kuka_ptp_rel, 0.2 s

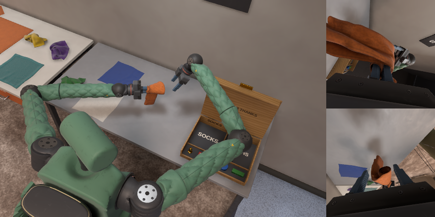R joints 85 33 -74 88 -68 90 -63, 825 -53 1063, -24 44 -87, -88 -48 0, 70. L joints 67 55 -78 118 -110 0 -72, 764 58 1023, 47 -88 -1, 22 11 97, 6. Torso joints 624. Base. Camera -274 -430 2258, 59 23 -78, 41 -91 4

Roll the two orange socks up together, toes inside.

L: PTP_REL {A1 2.46, A2 0.37, A3 -2.55, A4 0.08, A5 7.75, A6 -0.99, A7 0.99}
L: GRIP(5.8)
